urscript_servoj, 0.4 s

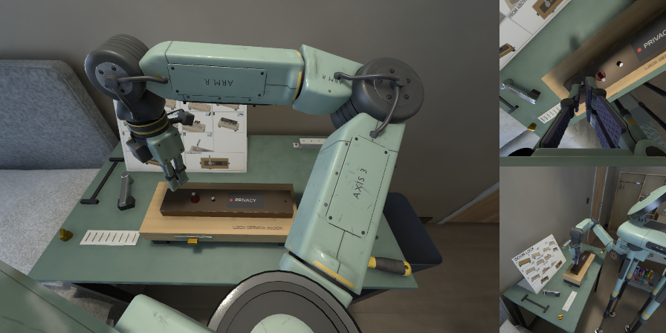R joints 13 112 -69 122 -60 95 131, 429 295 175, 1 -1 -100, -28 -96 0, 8. Torso joints 606. Base. Head 22 48. Camera 229 30 534, 62 25 -74, 37 -93 0
servoj([0.2205, 1.9625, -1.1958, 2.1361, -1.0439, 1.6598, 2.2914])
rq_move(238)
set_torso([0.606])
set_base([0.000, 0.000, 0.0000])
set_head([0.3834, 0.8390])

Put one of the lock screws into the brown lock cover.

servoj([0.1225, 1.9554, -1.2439, 2.1555, -1.0670, 1.6179, 2.5318])
rq_move(255)
set_base([0.000, 0.000, 0.0001])
set_head([0.3804, 0.8379])
